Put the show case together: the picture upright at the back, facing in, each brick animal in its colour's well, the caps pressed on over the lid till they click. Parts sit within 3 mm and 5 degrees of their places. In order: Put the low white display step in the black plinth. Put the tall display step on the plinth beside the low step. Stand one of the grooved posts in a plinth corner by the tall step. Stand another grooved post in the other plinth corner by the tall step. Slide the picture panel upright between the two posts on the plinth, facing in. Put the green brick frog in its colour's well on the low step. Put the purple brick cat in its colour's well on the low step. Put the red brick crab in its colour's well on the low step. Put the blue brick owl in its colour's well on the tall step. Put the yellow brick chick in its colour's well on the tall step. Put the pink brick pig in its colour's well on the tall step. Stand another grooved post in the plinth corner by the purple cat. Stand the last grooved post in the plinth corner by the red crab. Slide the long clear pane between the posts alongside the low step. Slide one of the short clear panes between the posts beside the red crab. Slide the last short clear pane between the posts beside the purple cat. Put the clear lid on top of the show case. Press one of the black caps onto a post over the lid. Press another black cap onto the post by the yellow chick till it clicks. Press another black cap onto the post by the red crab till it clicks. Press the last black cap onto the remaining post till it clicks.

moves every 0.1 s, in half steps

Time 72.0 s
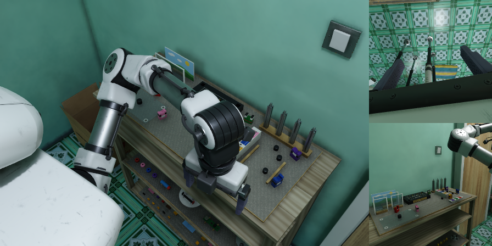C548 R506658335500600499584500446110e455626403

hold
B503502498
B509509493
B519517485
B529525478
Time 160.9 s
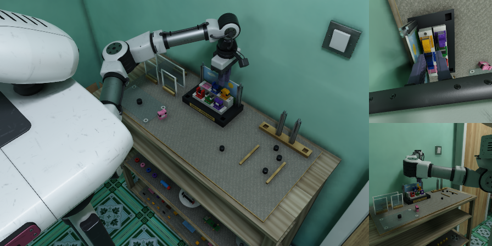C548 R522701473499600499438499422021e436659459

R403526485500440500508e402516495
R389538481500430500500e383518487
R383542480498428499500e379520478
R381542479497426501500e380520469
R381542479497426501500e386522462
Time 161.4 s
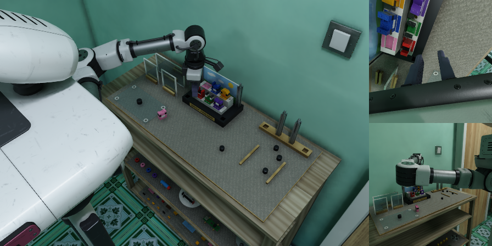C548 R494709468500600499493499400029e407663455

R383542480499426502500e387522453
R385542479500428500500e393524445
R398540482500438500500e408518444
R418538486500450500500
R452534491499470502500
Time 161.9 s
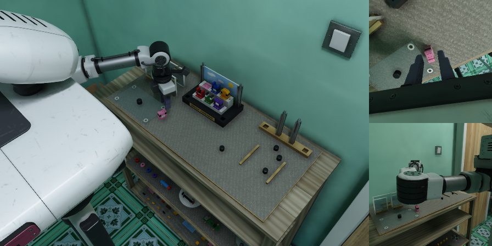C548 R467719463501600499550499413029e380668441

R480530495497486501500
R496516500
R499506502500500500500
R500500500
hold
hold
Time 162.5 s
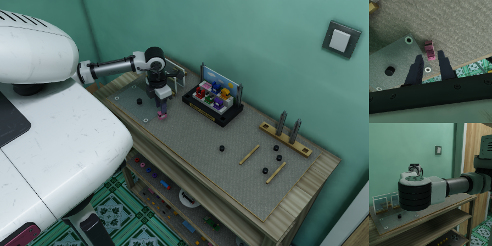C548 R465723463501600499555499416029e378671439

hold
R500510500
R500522500
R502534501
R502540501
R500534500
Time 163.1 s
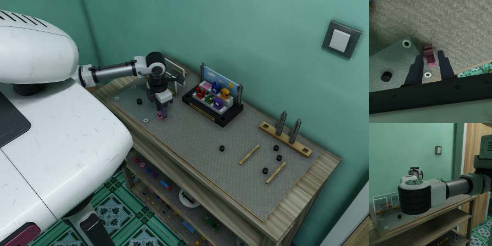C548 R465730463501600498555498416029e378674439

R500522500
R500510500
hold
hold
R500500500500500500471
hold
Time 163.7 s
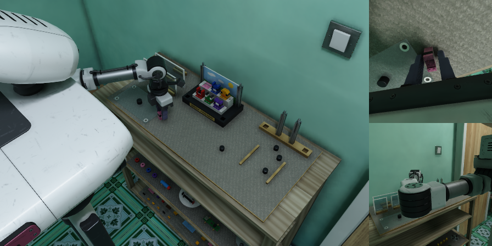C548 R465733463501600499555498416029e378676439

hold
hold
hold
hold
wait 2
R503482502500502500500e503480504
